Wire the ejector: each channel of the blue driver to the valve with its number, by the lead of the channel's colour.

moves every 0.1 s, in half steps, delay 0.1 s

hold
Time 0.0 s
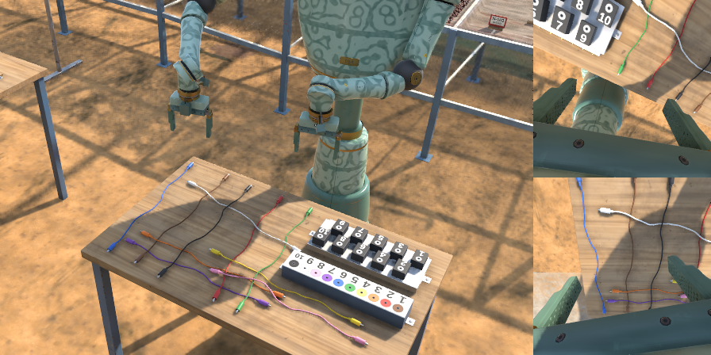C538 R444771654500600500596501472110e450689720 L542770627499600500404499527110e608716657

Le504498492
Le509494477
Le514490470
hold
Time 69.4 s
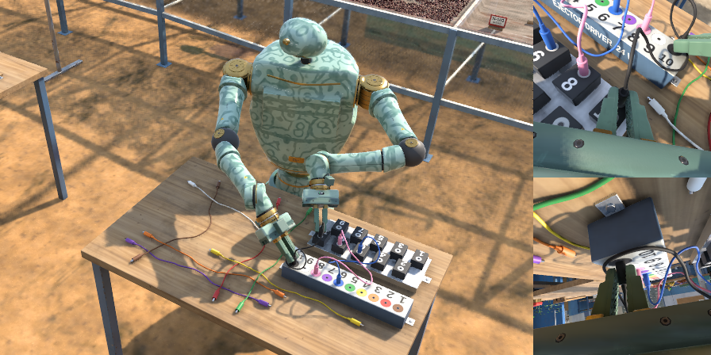C538 R526824566554563445571500570012e471787665 L548822597500560420400500500011e619777644

hold
hold
hold
R498498504
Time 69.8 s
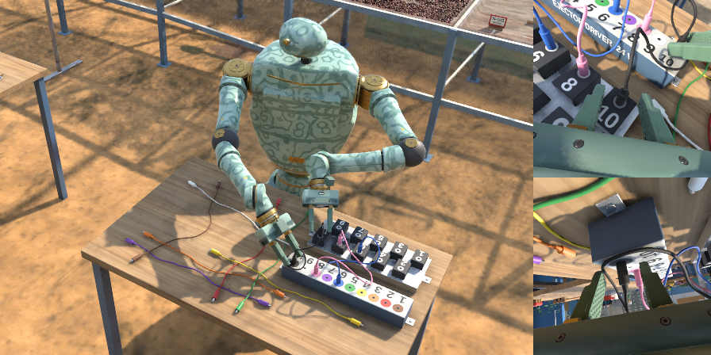C538 R526824566554563445571500570044e472787665 L548822597500560420400501500043e619777644

R492496509501500502500 L500498506501500502500
R483490520 L499494511503500500500
R472476532 L500486521
R461464541 L499480530
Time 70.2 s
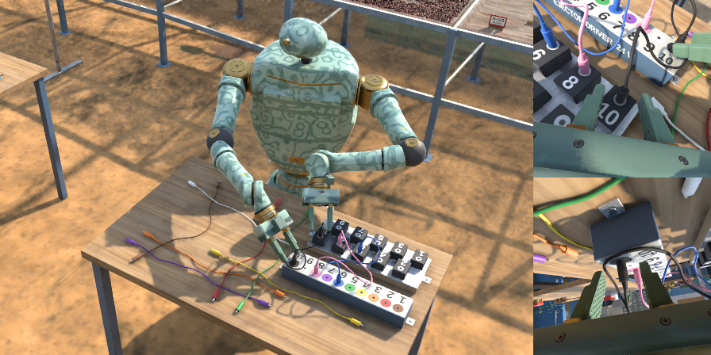C538 R524822569554564445571500570044e467787665 L548822599500561421400500500043e620777644

R456454544 L499476530
R461442541 L501478526
R472424532 L501482520
R483404520 L500486513
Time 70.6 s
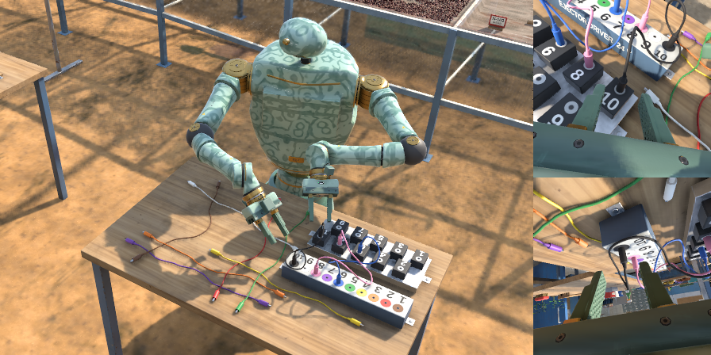C538 R515811578554564445571501570044e450786670 L548817605500561421400500501043e620776644

R494388508 L501490507
R494382505504500502500 L498490504500502497500
R490392516507500505500 L490482503504508492500
R477418535510498512500 L478472505506518482500
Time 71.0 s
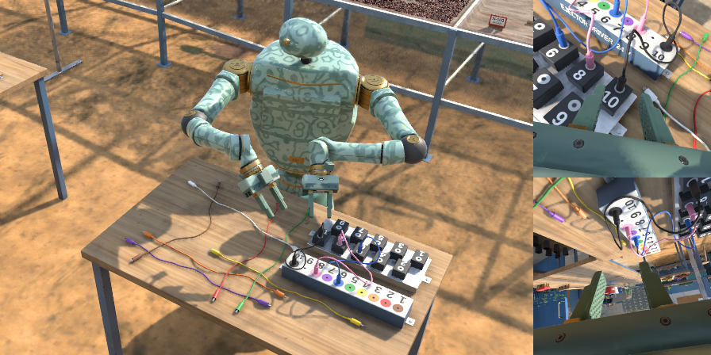C538 R513787580553565446571500570044e447773669 L548814606500561421400502502043e620774644

R457462557517498520500 L465458508511530470500
R445506575523498525500 L458448512515538459500
R436544585526498528500 L456440513515542456500
R434566589527496529500 L456446513517544455500
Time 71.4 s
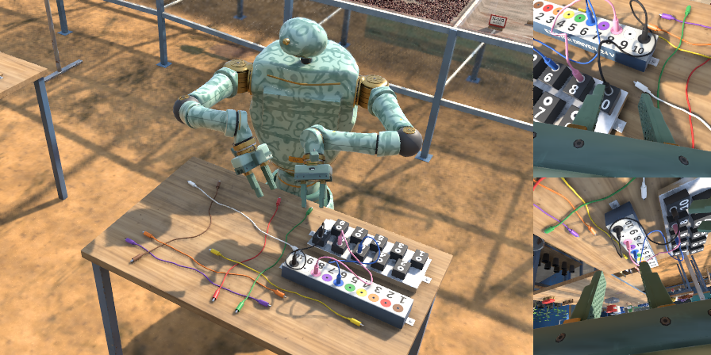C538 R503782593543579456570501571044e441761672 L540805608498568427407526527043e614766642

R432574591527496529500 L459458513517544455500
R431574592527496529500 L463482515517544455500
R428570594528498531500 L466510515516546453500
R427566597528498531500 L468532514516546453500
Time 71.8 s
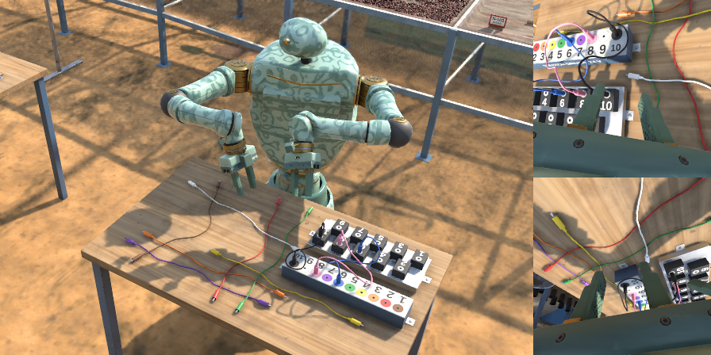C538 R489797613525593474569502573044e429760679 L531798611500577437435548559043e605757641

R427564597528496531500 L470546514516544453500
R425562597528496531500 L473552515516544453500
R423556598528496531500 L475550513517546455500
R422554600528498531500 L475550513517548455500
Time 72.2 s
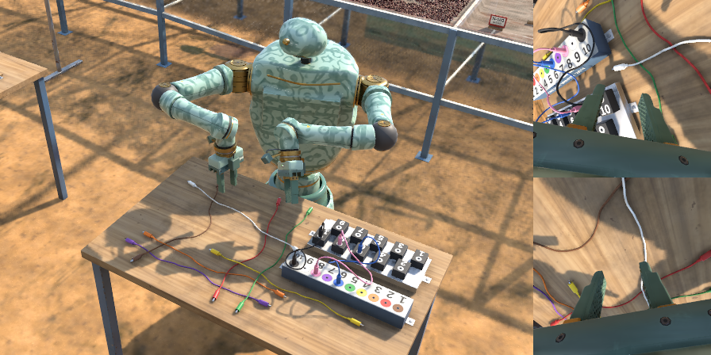C538 R473810634503600494567503575044e421759687 L525809614509583445479556580043e594760640

R422550600528498531500 L475548511517548452500
R421546602530496532500 L476546509516548450500
R420542601530496532500 L477542506516548450500
R420538604530498532500e482488531 L477542504516548450500
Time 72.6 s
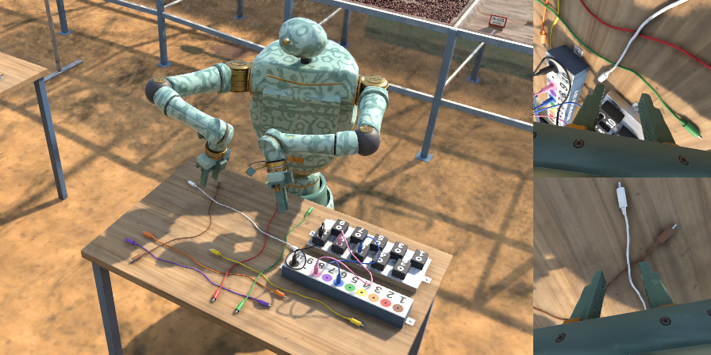C538 R456821655480597515565502576044e415758695 L519819616521584450529543585043e582766642

R420534604531498534500 L476540502517550449500
R425530597530498532500 L477538498517548452500
R434528584527496529500 L484536490515544456500
R454522560523498525500 L498528478512536464500e473540515
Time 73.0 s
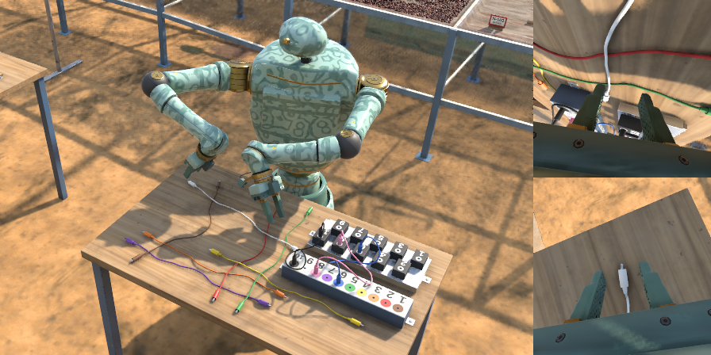C538 R439828677458584534563500577044e411756702 L514829616534580451569514571043e568773646

R481514527516498516500 L519518463508522478500
R505508496506498508500 L534512448502510490500
R518504477 L545504439500504497500
R524502472501500502500 L550500438
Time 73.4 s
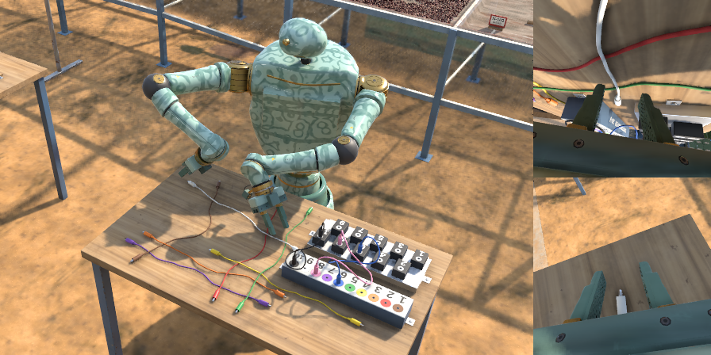C538 R436831681450576541562499578044e412757700 L519832606539577450580499560043e567780648

R524500469 L548500439
R522500474 L542500447
R514500483 L530498462
R509500489 L518498477
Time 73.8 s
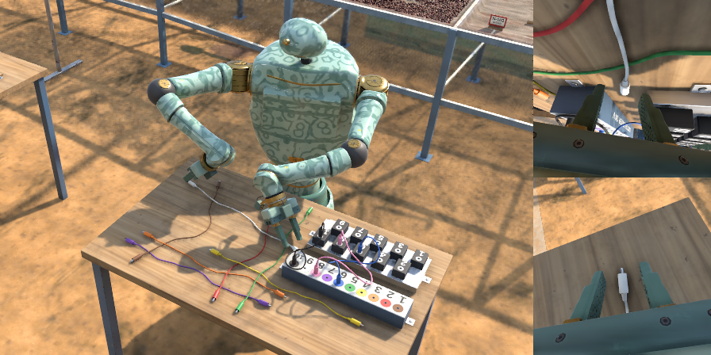C538 R441831674449576541562499578044e417758692 L528833594539578450580499560043e574781645

L506498492
hold
L501498502
hold
R500502500500502500478 L501500502499500498481
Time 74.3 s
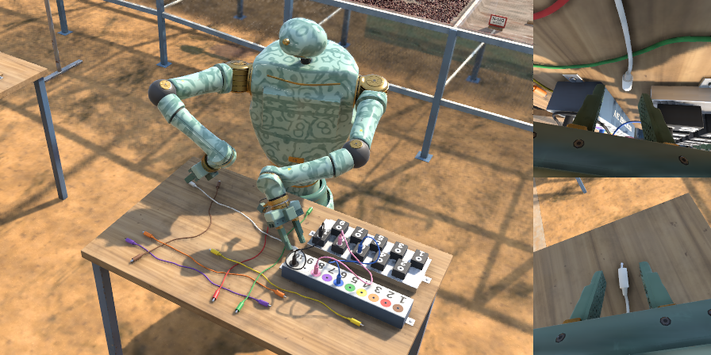C538 R441831673450576541562499578044e418758691 L530833592539577450580499560043e576781645

R500510497499508498500 L501504504
R500518497497512500500 L501510504497500500500
R500524497497510500500 L501516504
R502524499 L501518504
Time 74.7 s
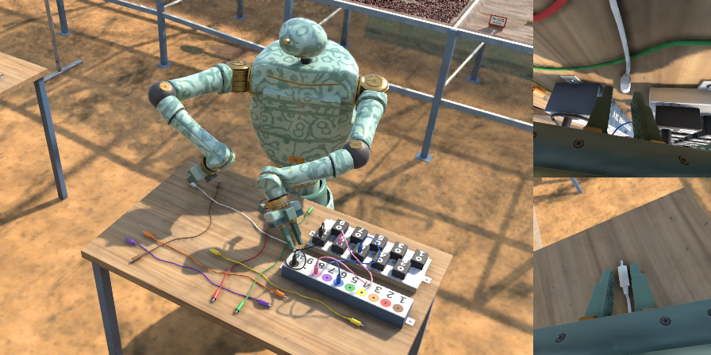C538 R441834673452576543566500575022e418760691 L530834592539577449580500560024e576781645

R500518500 L501516502
R500512500500500500500 L501512502
hold
R501500502
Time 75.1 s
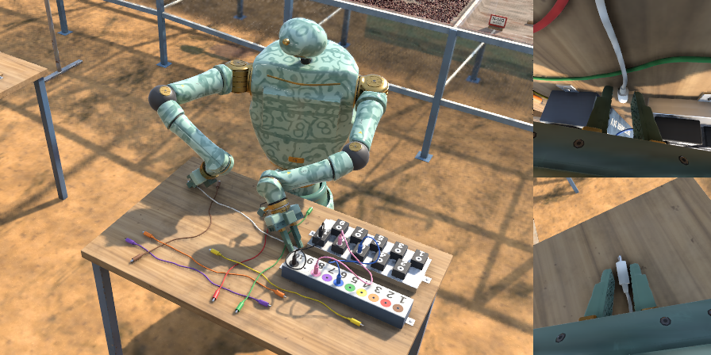C538 R441838672453577544568500573022e418763690 L530837593539576449580500560024e576783645

hold
hold
R501498502500500500478 L500498500500500500475
hold
hold
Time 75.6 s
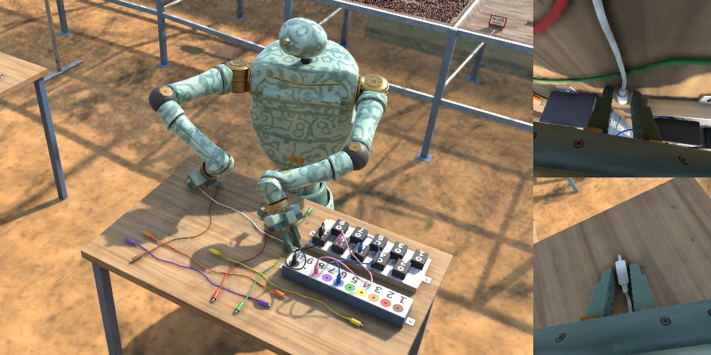C538 R442838672453577544568500573012e418763690 L530838593539576449580500560012e576784645

hold
R500496500 L500496503
R500488500 L500488503
R503476500 L497476505
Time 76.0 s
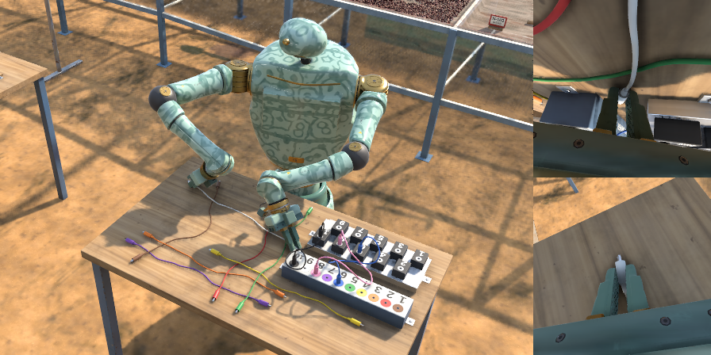C538 R442838672453577544568500573011e418763690 L530837593539576449580500560011e576783645

R503462500 L492462512
R498456504 L484456524
R492462515 L471460540
R484474524 L460472555
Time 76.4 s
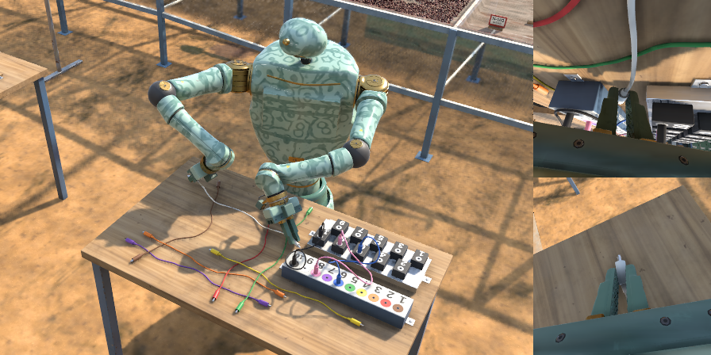C538 R442831672453577543568500573011e418758692 L528830595539576448580500560011e576780645

R477484532 L452482564
R474488535 L448488569
R475484529499500498500 L451484567500498503500
R476470518498498494500 L457472564502496509500
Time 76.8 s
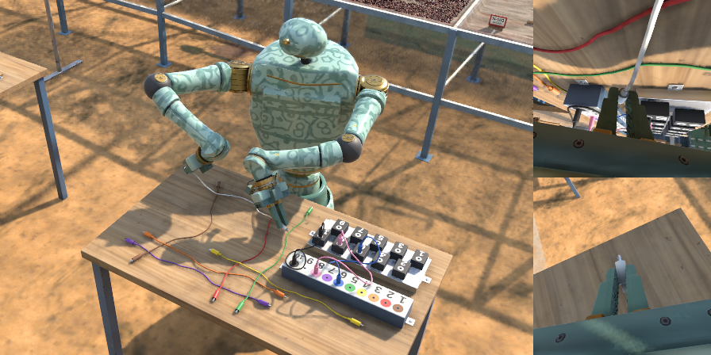C538 R437826679453577543568500573011e413755699 L518826609539576448580500560011e568776647

R478448502496494485500 L471450558508492516500
R482426484494490477500 L481426552512488524500
R484408469491488471500 L490408545513484528500
R488396461489486468500 L492396540516482531500
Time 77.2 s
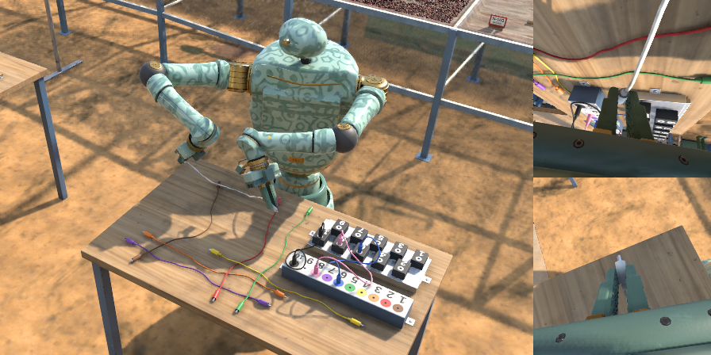C538 R432816679460583538564495576011e408750710 L511815622532582454576506564011e566766647

R489392459489486468500 L491392539517482533500
R489392459489486468500 L491390539515482534500
R492390460489486468500 L490388537515482534500
R494388461490486469500 L488386536515482534500
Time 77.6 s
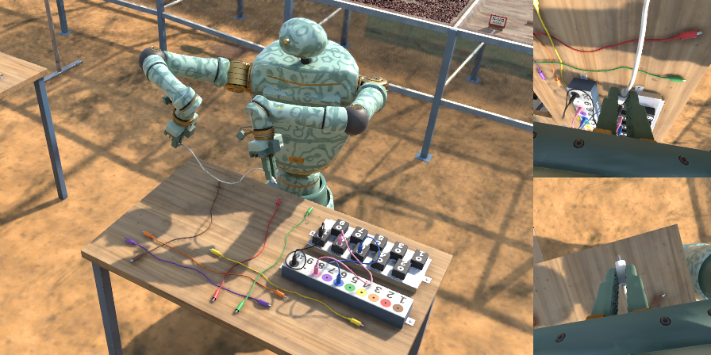C538 R429793670480594527554487583011e407742719 L509793631516593467565515575011e572748647

R495388463490486469500e510476499 L487386534514482532500e523444512
R496388464490486469500e526446497 L484388531516484531500
R496394467490488472500e537428495 L485392528514486530500
R498404473491490476500e535444489 L489404525511486525500
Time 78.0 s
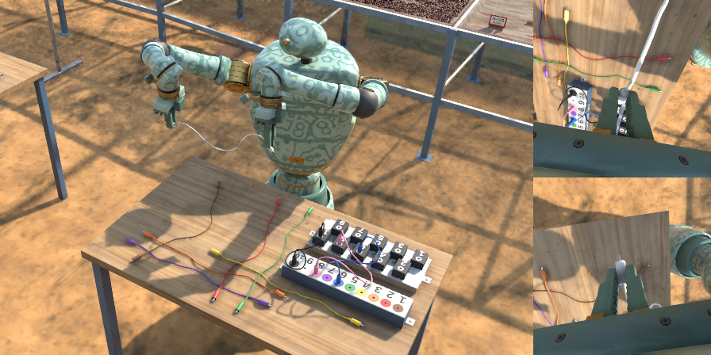C538 R428768662501598519540483590011e411732720 L506768638497598479550520584011e577735649

R500430482493492482500 L493430519507490518500
R500458487497496490500 L493458511505494512500
R499482493 L497482505
hold
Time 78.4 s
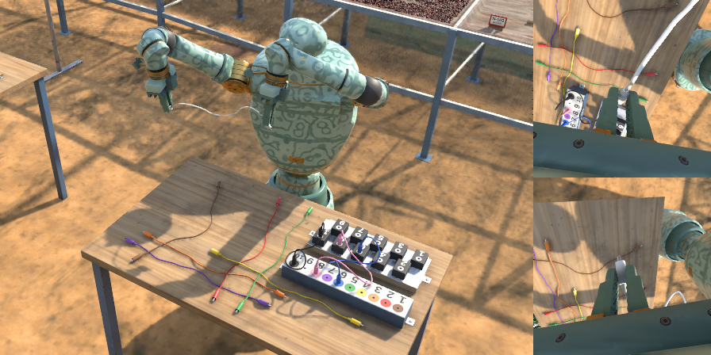C538 R427752658514598513532483593011e417723718 L504752643484597484540521589011e579728653

hold
hold
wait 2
R501500502
hold
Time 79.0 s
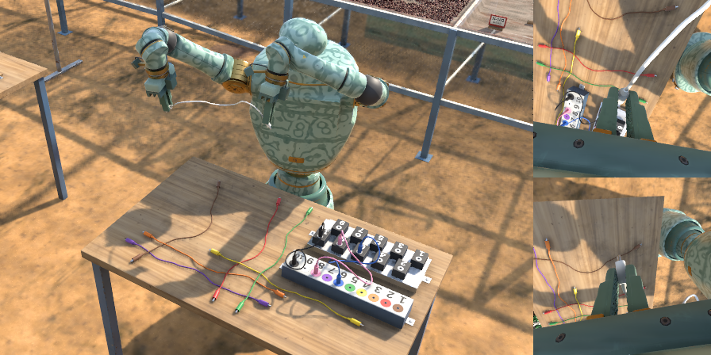C538 R427752657514598514532482593011e417723718 L504752643484597484540521589011e579728653

R501500502
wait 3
B501500503
B504500511
B507499520
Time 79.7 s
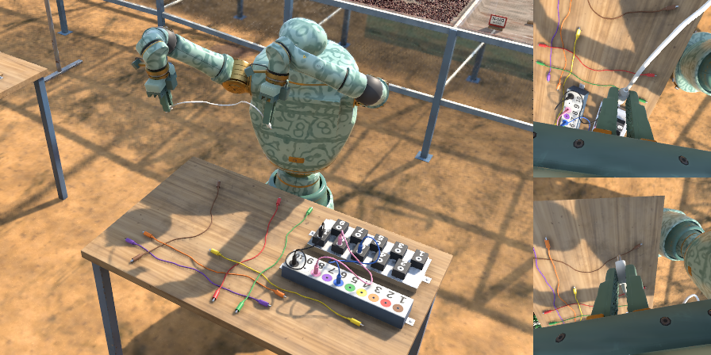C538 R428752656514598514532483593011e417723717 L505752642484597484539521589011e579728653

R502500499500500500500 B510499529
B514499537
B517499544
B518499550
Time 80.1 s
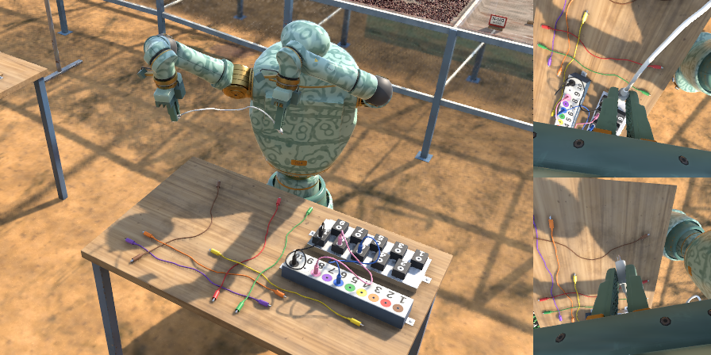C538 R437752641513598515523483596011e419723703 L514752634486597483531521593011e587728652

B520499556
L501498502 B522499560
R503498500 B523498562
B523498564
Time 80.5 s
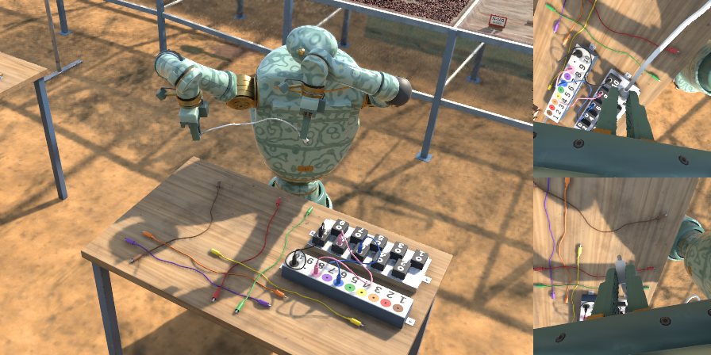C538 R456752615510598517506483598011e428723674 L534752622489597480514521597011e601728652

B523499565
B523499564
B523499561
B521499558
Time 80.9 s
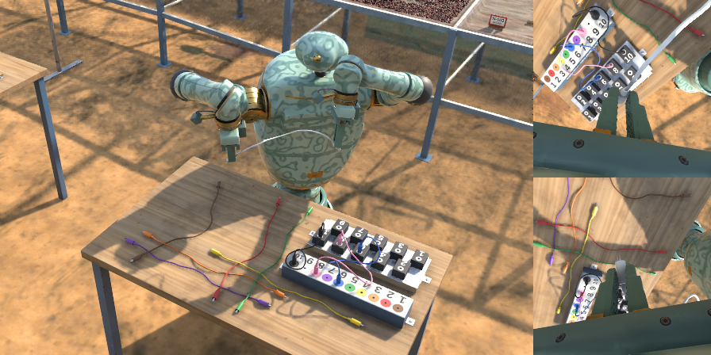C538 R483752591506598518486483597011e444723643 L558752613493597479495521598011e618728655

B519499553
B517499547
B515499540
B512499532
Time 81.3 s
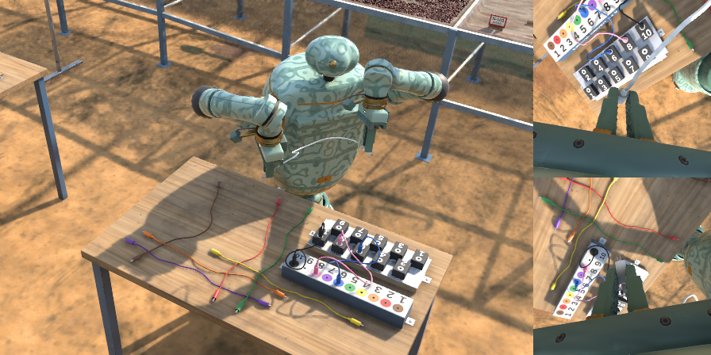C538 R507752575503598519471483594011e461723620 L578752609496597478480521596011e631728660

B509499524
B506499516
hold
hold
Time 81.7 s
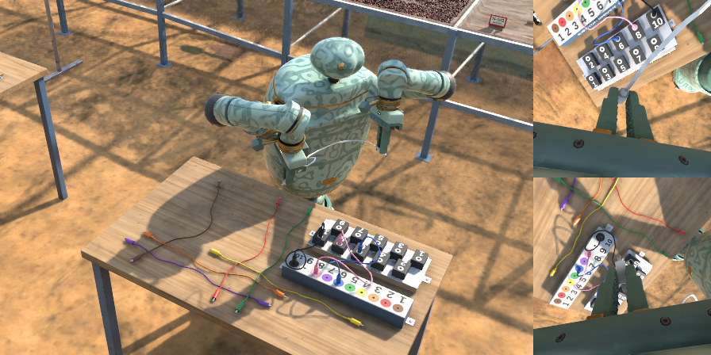C538 R518752570502598519465483592011e471723610 L586752608498597478473521594011e637728664

hold
hold
hold
hold
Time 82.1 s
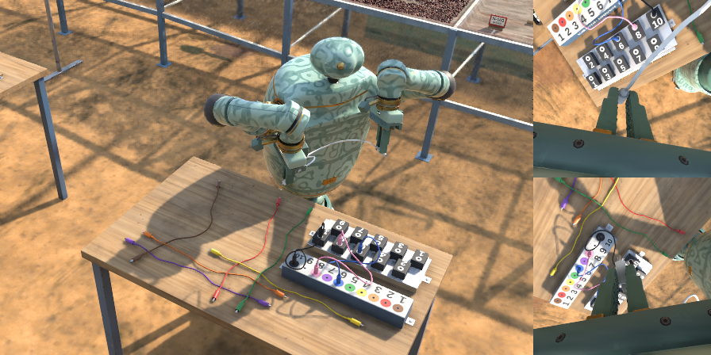C538 R518752570502598519465483592011e471723610 L586752608498597477474521594011e637728664

hold
R505508493504496489500 L490508506496494511500
R511520483508490478500 L476522509494488524500
R520534468515484462500 L463538512489482540500
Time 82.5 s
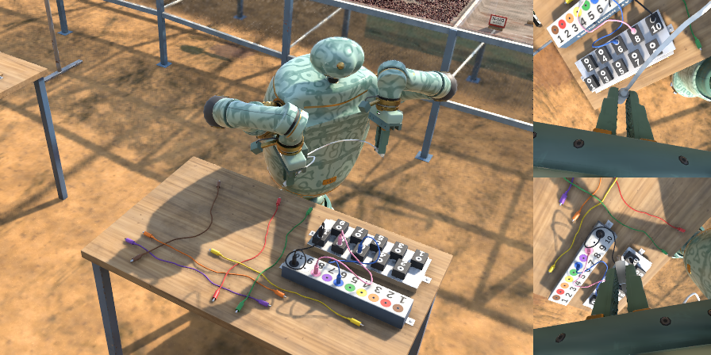C538 R519753569507597521462483591011e471724609 L584753609493597475469521593011e638729664

R525544458522478448500 L452548514484474553500
R524550457522474442500 L450550515482470562500
R519552458519476442500 L456554516482470562500e563616507
R513566466517480452500 L468568514486476551500e545622507
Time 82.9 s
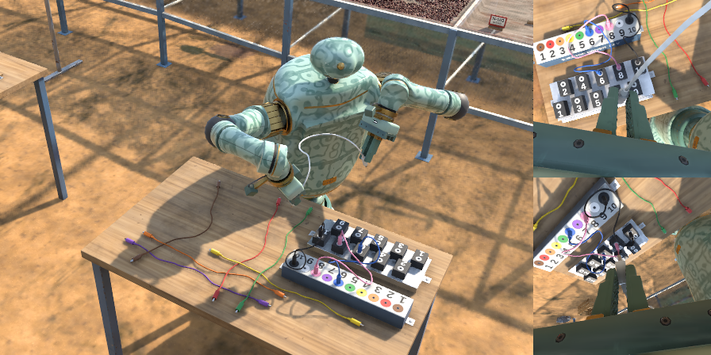C538 R523763560537584539441488580011e472735602 L575764611463584460444514582011e651745664

R508584475513486463500 L475586511490484537500
R501604483509490477500 L484604508492490525500
R499616490506494485500 L491616505496492517500
R502618496504496489500 L494620505496494511500
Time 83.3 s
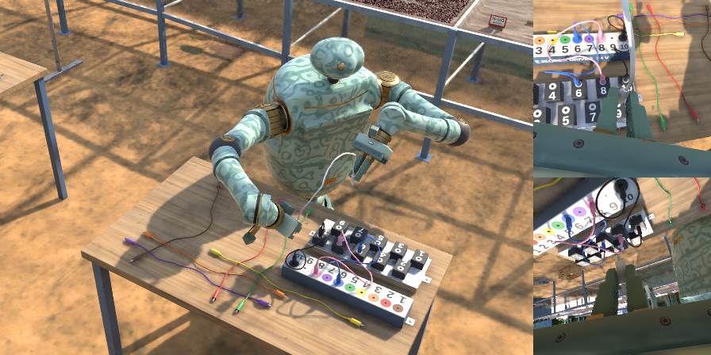C538 R525784555551569551431497573011e475749596 L570784613448569449432504574011e659771666

R503614497502496490500 L494616502496496508500e495612535
R511598507500498494500 L490598498498496507500e486594530
R520582517500500497500 L487580490e481572521
R527560529 L482558484e477546506
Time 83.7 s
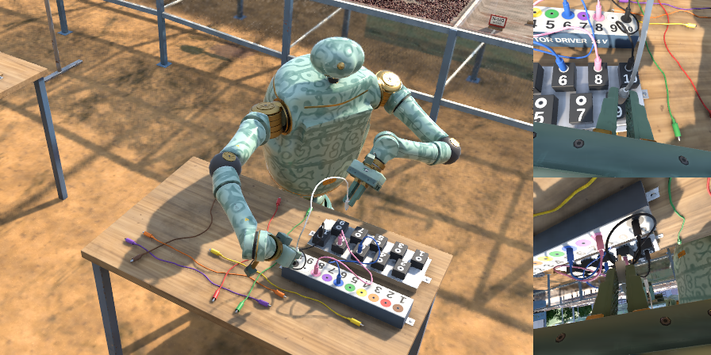C538 R527807555554565554430500571011e475761594 L568808612446565446430500571011e659795673

R531540534 L479538481e478528495
R527526529 L483524486e482516494
R518516521 L489514491e489510496
R509506511 L495504497498500501500e496504498
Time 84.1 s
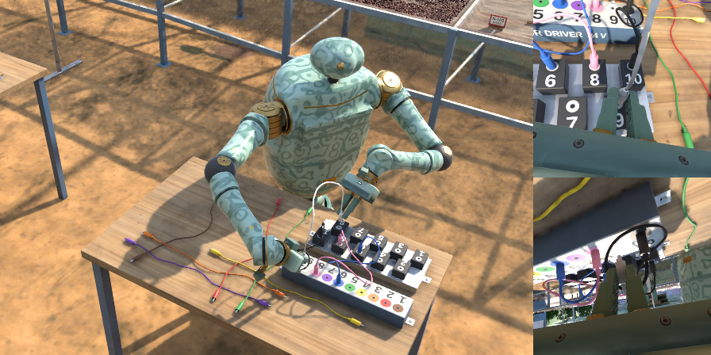C538 R533816561554565554430500571011e471765595 L564816608446565446430500571011e654802673

R503500503
L500498500
hold
R498500501 L500500500
R501506502 L501506502
